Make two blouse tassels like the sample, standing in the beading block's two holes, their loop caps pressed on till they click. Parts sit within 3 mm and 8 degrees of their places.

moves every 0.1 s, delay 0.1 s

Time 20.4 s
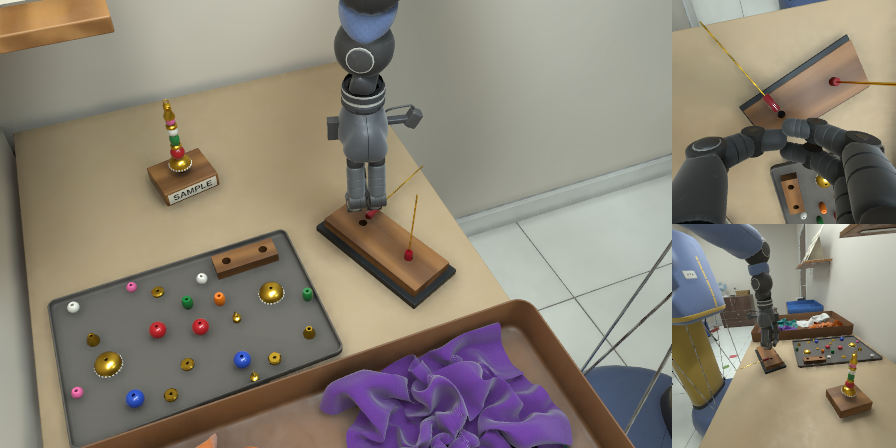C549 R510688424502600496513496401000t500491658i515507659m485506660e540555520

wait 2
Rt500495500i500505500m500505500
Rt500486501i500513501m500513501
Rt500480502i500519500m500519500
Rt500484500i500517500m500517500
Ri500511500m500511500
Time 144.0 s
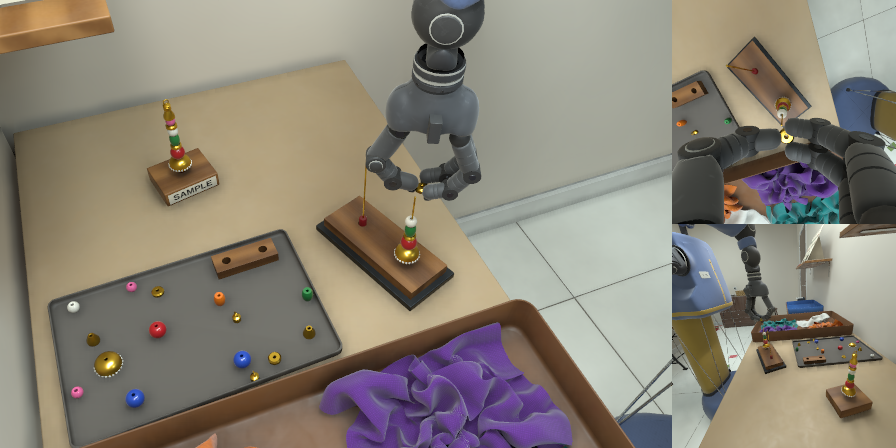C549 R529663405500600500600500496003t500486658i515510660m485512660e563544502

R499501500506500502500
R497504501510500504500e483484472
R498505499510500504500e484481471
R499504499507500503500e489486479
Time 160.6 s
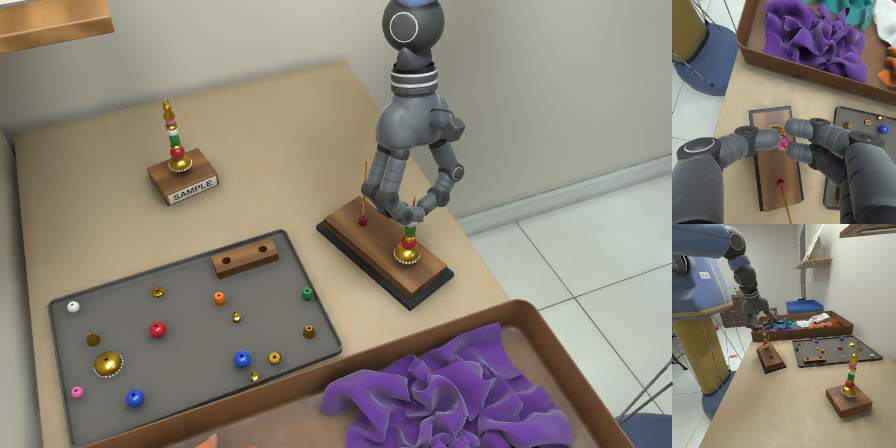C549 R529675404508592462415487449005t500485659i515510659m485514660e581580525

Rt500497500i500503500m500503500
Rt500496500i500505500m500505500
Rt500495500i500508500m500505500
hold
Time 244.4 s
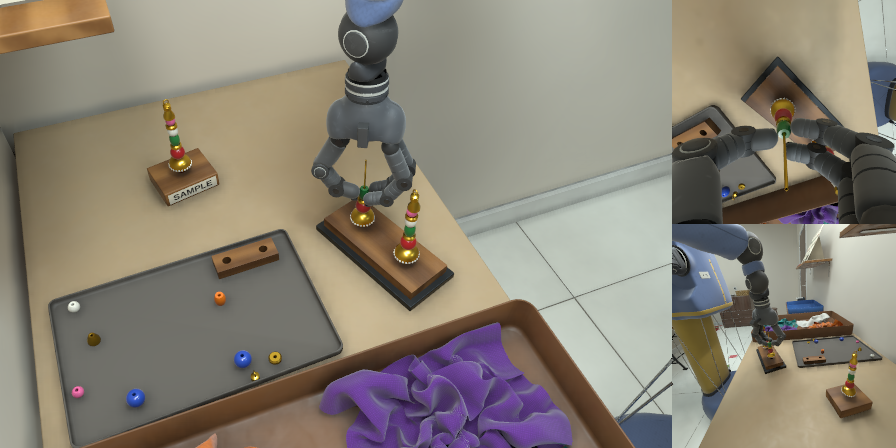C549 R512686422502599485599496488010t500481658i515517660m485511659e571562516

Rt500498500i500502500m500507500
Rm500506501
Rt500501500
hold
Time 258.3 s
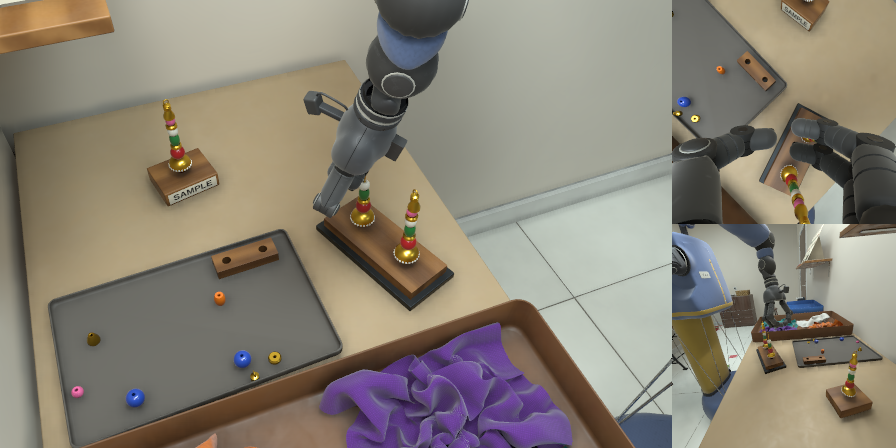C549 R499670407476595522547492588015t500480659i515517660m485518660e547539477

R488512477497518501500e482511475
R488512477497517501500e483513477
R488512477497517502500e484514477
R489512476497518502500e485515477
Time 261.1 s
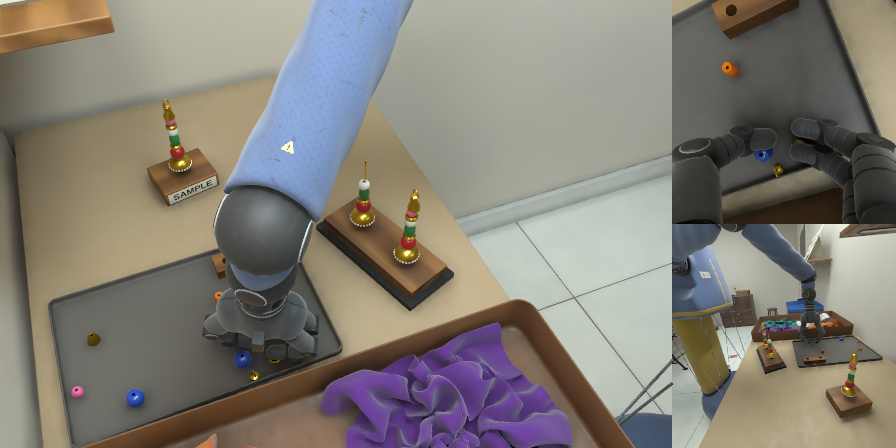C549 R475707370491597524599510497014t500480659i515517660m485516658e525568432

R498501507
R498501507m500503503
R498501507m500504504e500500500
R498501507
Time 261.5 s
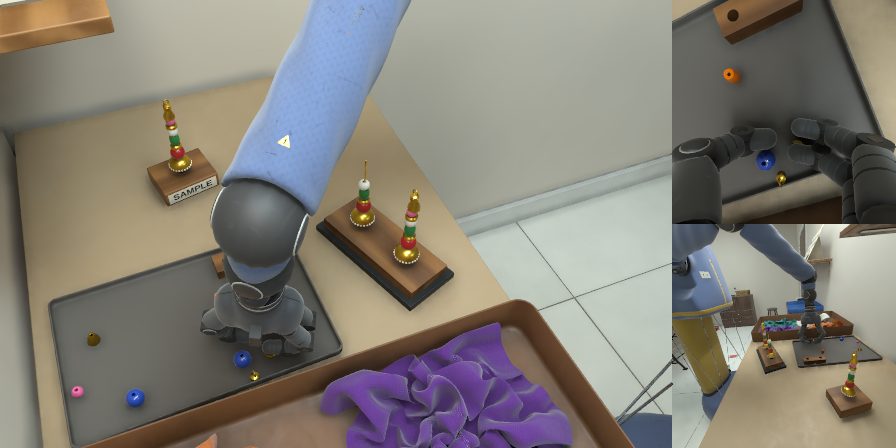C549 R474707373491597524599510497013t500480659i515517660m485515658e525568434

R499501506m500505504
R499501507m500505504
R499501507m500506505
R499500507
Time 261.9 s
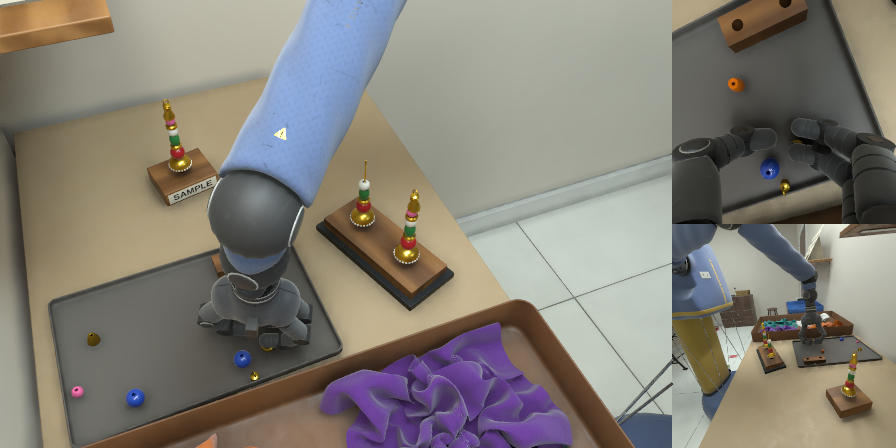C549 R472707376491597524599510497014t500480659i515517660m485516658e526567436

R500496504m500506505
R501490501m500506504
R503486498499500500500
R505485496496500499500m500499499
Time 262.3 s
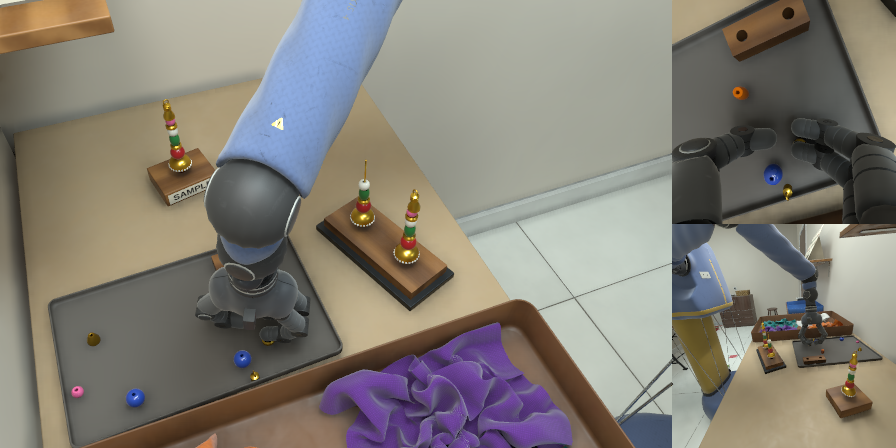C549 R472705377491597524599510497016t500480659i515517660m485520663e526565437

R506490495492500497500m500497497
R507495493488500496500m500496497
R508499492486500495500
R507499493487500495500
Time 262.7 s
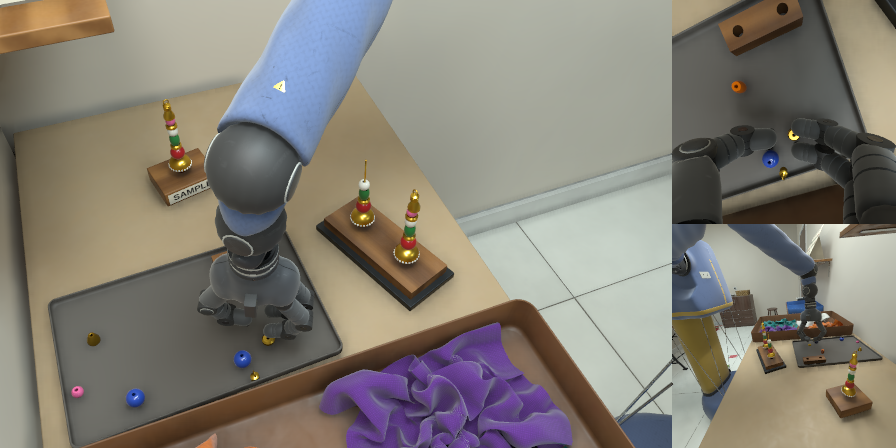C549 R474701375495599513600506496015t500480659i515517660m485519661e528565446

R505498496492500497500
hold
R501499498499500500500
hold
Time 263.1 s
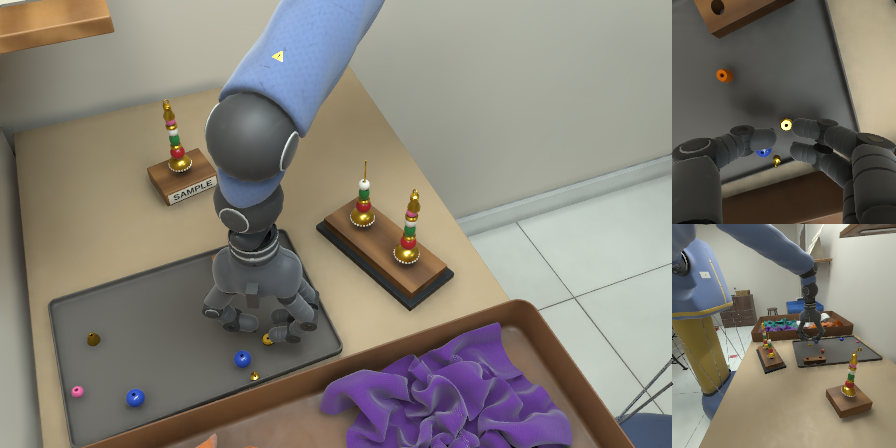C549 R476701373500600500600500496015t500480659i515517660m485518660e530567454

R501500500
R502504500
R502508500
R501511500
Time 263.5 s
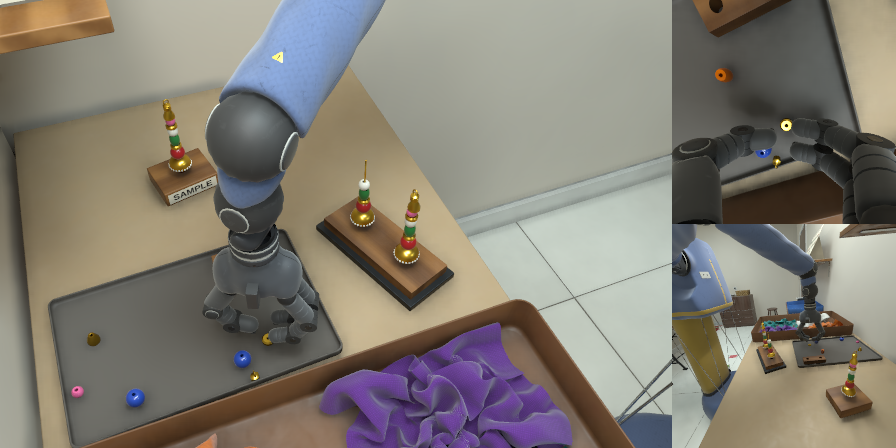C549 R476702373500600500600500496015t500480659i515517660m485518660e530568454

R501512500
R501511499e498507496
R501509499
R501505499
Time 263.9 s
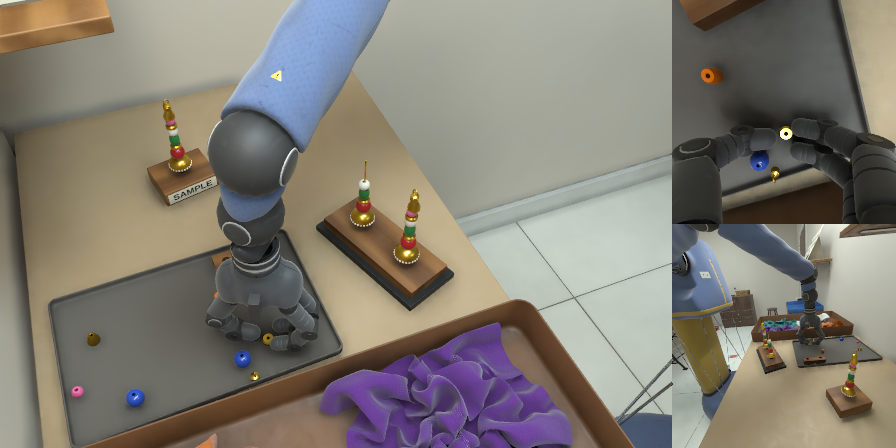C549 R476708373500600500600500496015t500480659i515517660m485518660e530571453

hold
hold
Rt500504500i500496500m500496500
Rt500505500i500495500m500495500
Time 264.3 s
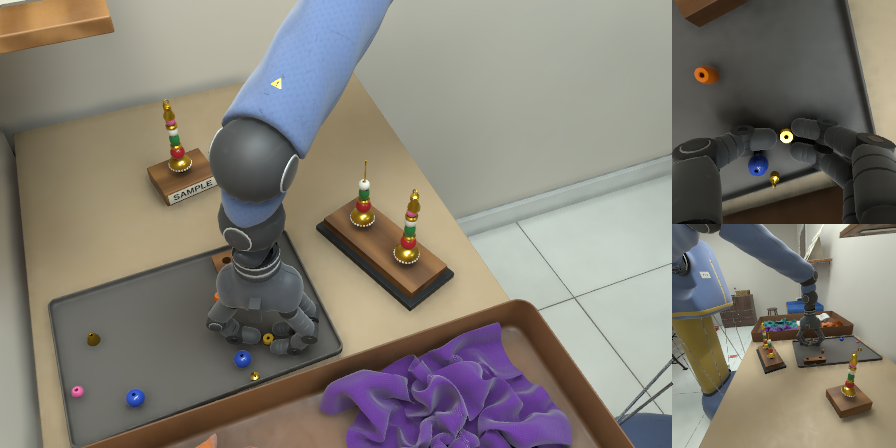C549 R476710373500600500600500496015t500480659i515517660m485518660e530572453

Ri500495500m500495500
Rt500504500i500495500m500495500
Rt500499500i500501500m500495500
Ri500501500m500495500
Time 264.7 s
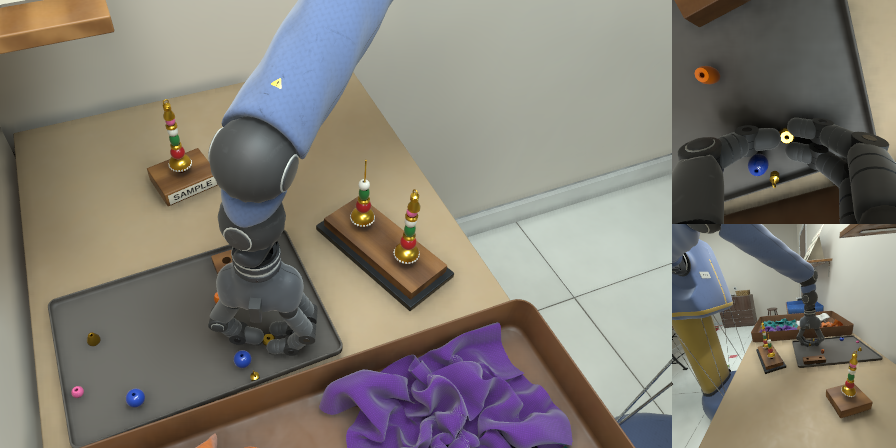C549 R476710373500600500600500496005t500485659i515513661m485512660e530572453

Rt500501499i500499499m500499499
Rt500503498i500497499m500499499
R501498499
R501490499
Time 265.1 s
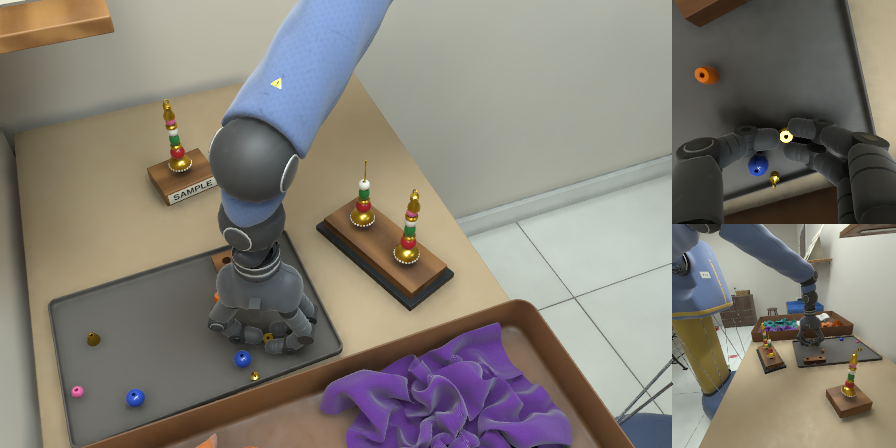C549 R476710373500600500600500496005t500484659i515513660m485510660e530572453

R502481500
R503474501t500501500
R504469503
R509466510
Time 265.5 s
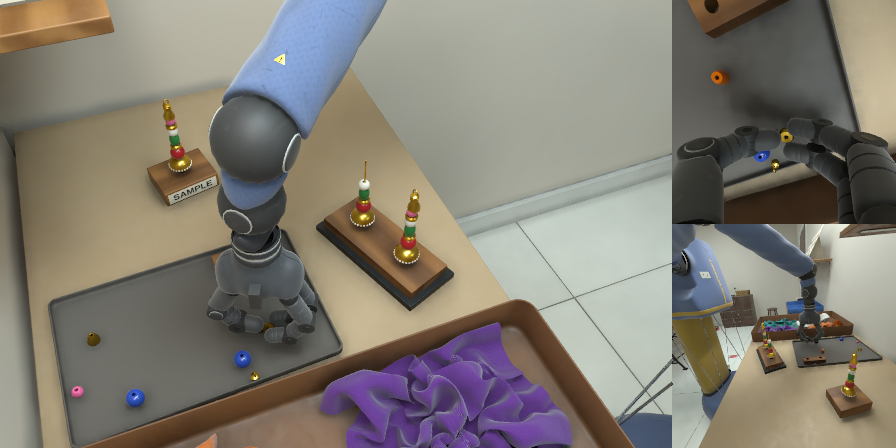C549 R476701374499600500600501496003t500485658i515512660m485510660e531568455

R515465519e512479523
R521464527t500502499e516478530
R524465531i500498499m500499499e519482535
R525467532e522484538
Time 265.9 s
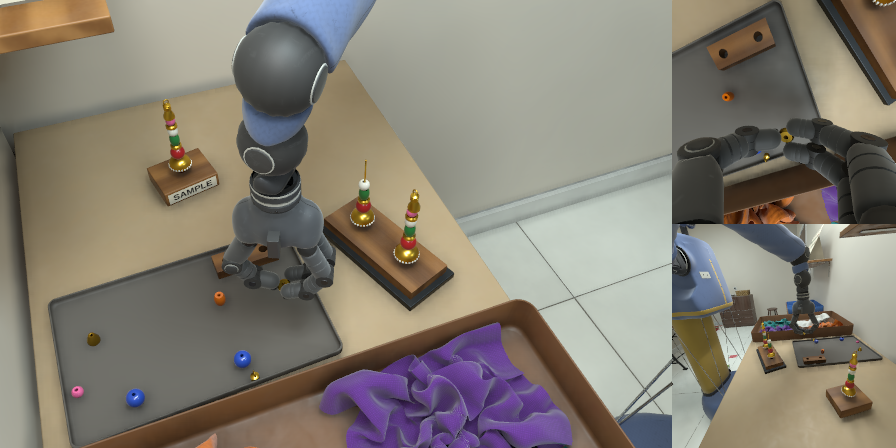C549 R483686383499600500600501496003t500485658i515512660m485510660e536558466

R526470534m500498499e523485536
R527472535
R528475536m500499500
R529477537i500497499
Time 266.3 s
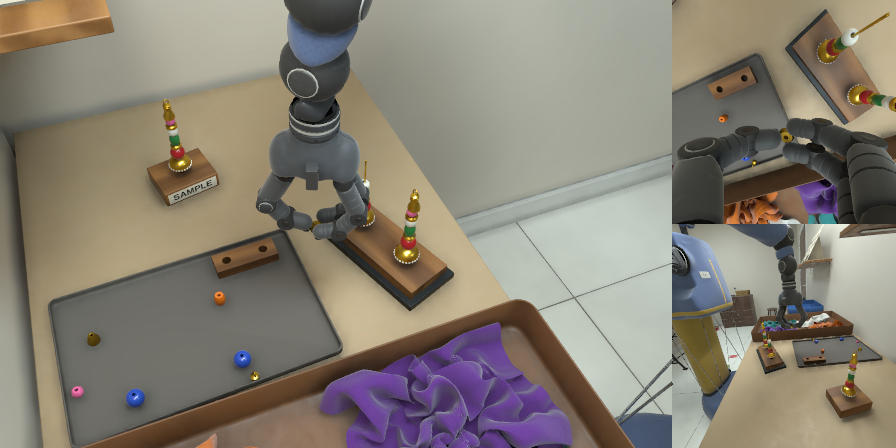C549 R496672401498600500600501496003t500485658i515512660m485509659e551550489

R530480538t500502499
R529482538e531496535
R527485536e531498533
R522490528e525503527
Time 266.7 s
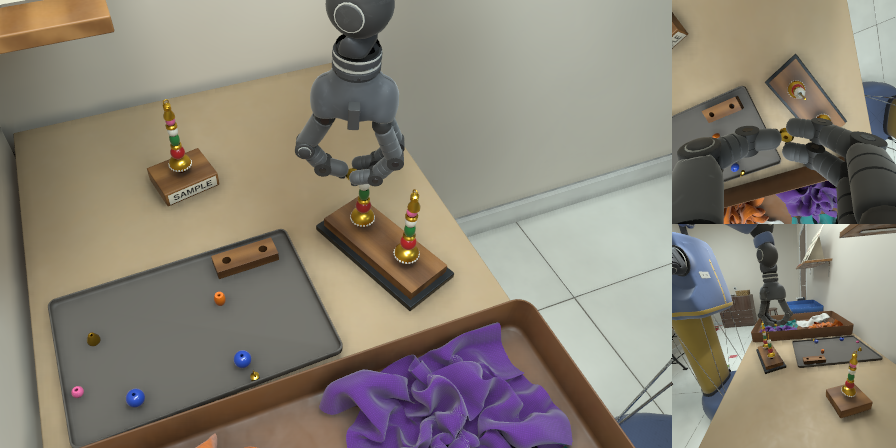C549 R507665416499600500600501496002t500485658i515512660m485509660e562548502

R516494519e517503518
R508496509
hold
hold
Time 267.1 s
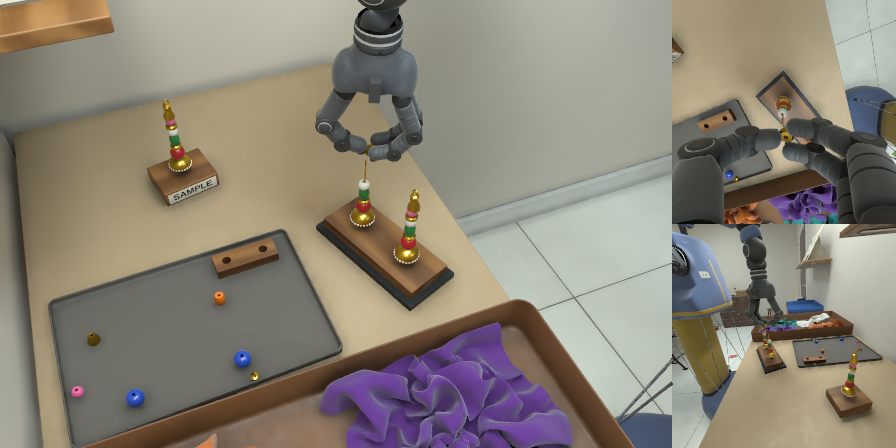C549 R512663424499600500600501496002t500485658i515512660m485509660e570548510

R502499501496500503500
R504498502492500507500
R504498504491500509500
R503498503491500509500
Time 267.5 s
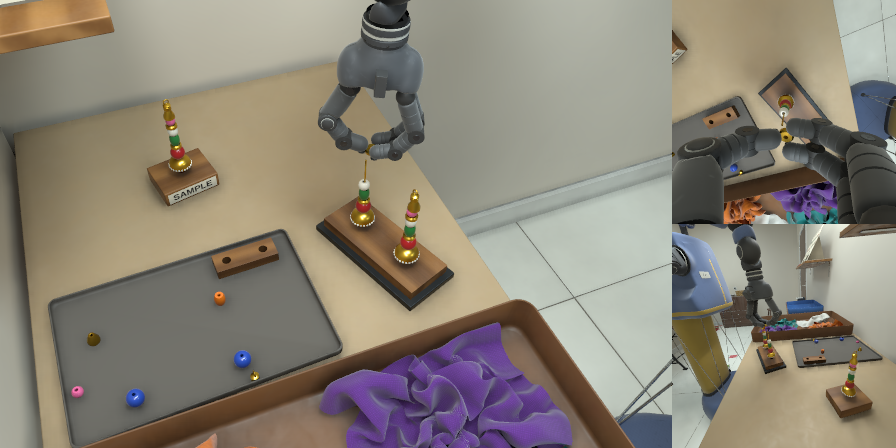C549 R513663424493599492600507496002t500485658i515512660m485509660e576551516

R503498502491500509500
R502498501491500509500
R502499500494500506500
hold
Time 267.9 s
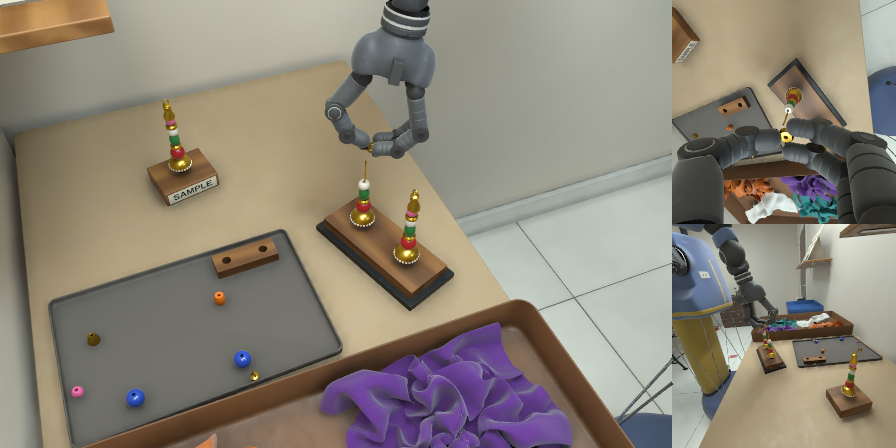C549 R513663425480596480598519494002t500485658i515512660m485509660e589559528

hold
hold
R498501499
R496504499499500499500
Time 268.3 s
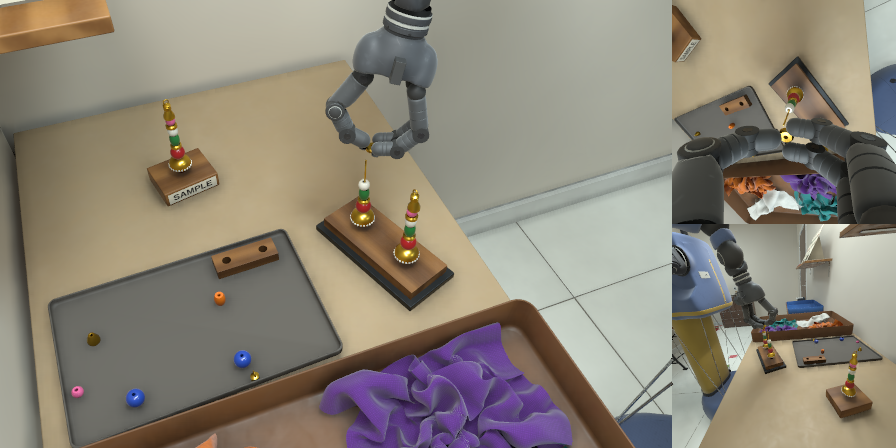C549 R513663425480596479598520494002t500485658i515512660m485509660e591561530

R496506498
R498505498
R500503499
R501502499
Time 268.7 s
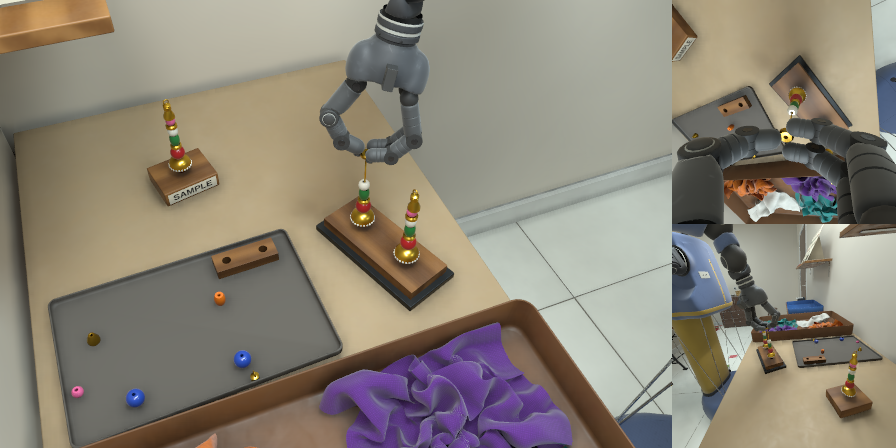C549 R511666425481596478598518494002t500485658i515512660m485509660e589562529

R501502499
R501503499
R501505499
R501507499e499501499
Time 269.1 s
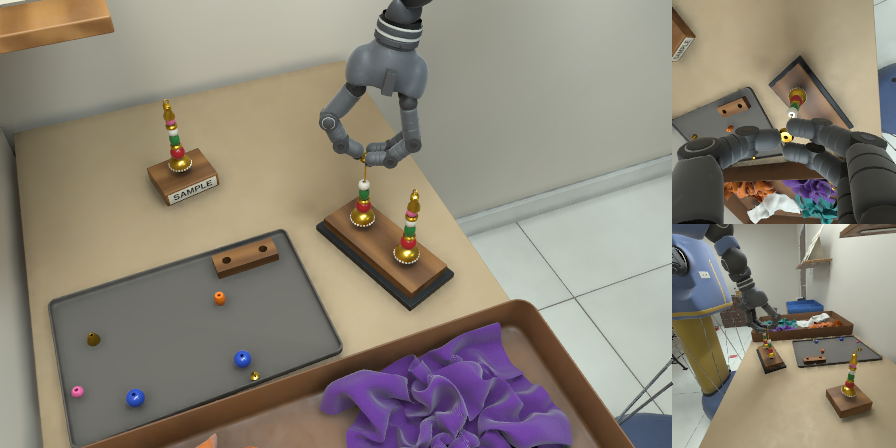C549 R511668425481596478598519494002t500485658i515512660m485509660e589562529

R502511499
R502515499
R501518499
R501517499
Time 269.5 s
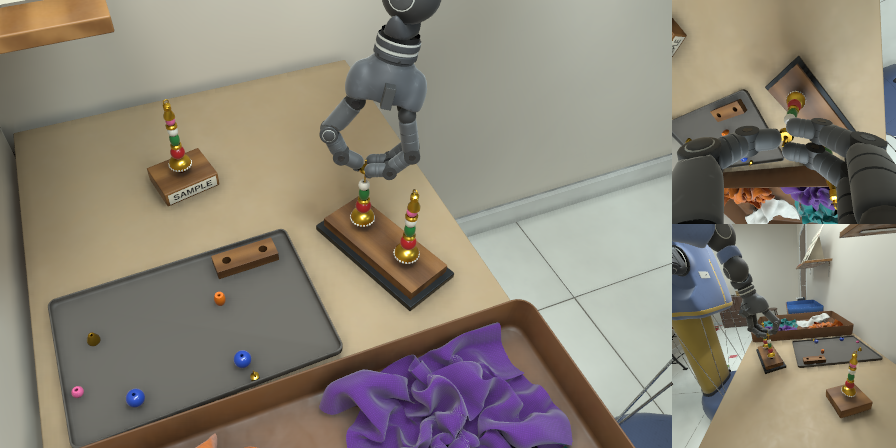C549 R511675425481596478598518494002t500485658i515512660m485509660e587564528

R501510500
hold
R501498499m500501501
hold
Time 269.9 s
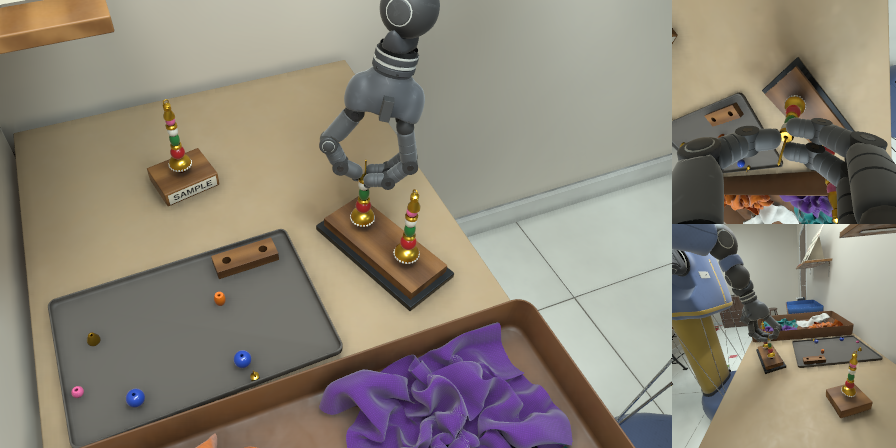C549 R511678425481596478598518494002t500485658i515512660m485509660e587566528

Rt500501500i500498499
Ri500499500m500499499
Rt500499500i500501500m500500499
Rt500497500i500503500m500501499
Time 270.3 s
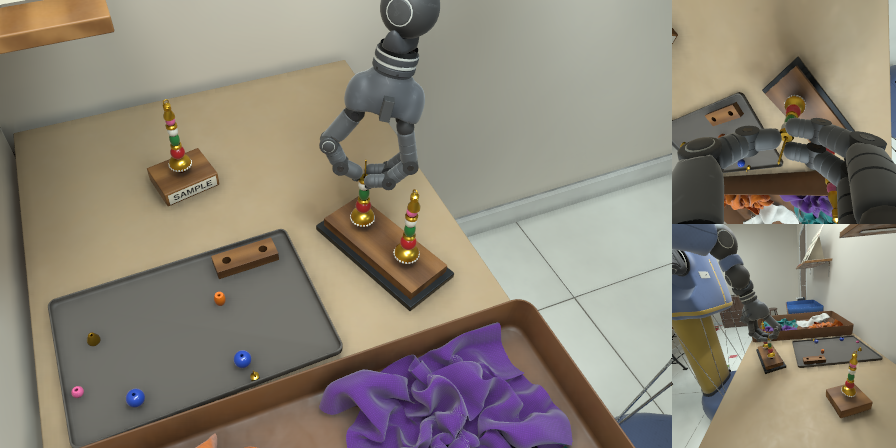C549 R511678425481596478598519494003t500485659i515511660m485510660e587566528

Rt500496499i500505500m500503499
Rt500495500i500506500m500505500
Ri500505500m500507500
hold
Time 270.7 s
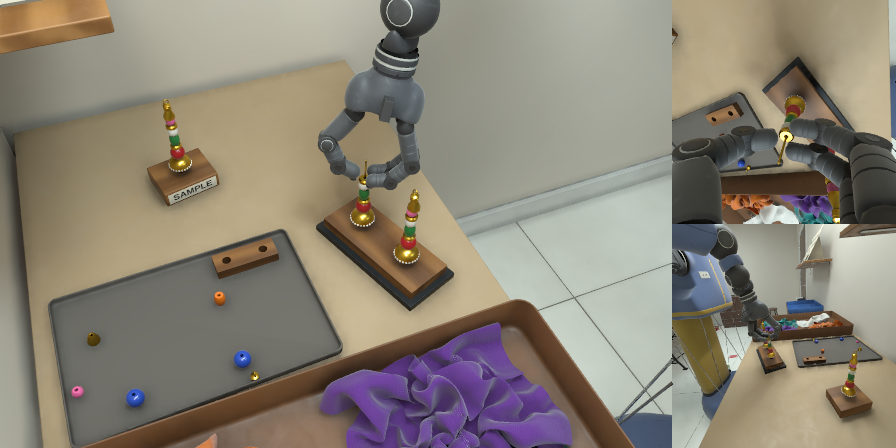C549 R511678425481596478598519494013t500480658i515517660m485515660e587566528

hold
hold
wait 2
R501488499i500501500m500501500
R501476499
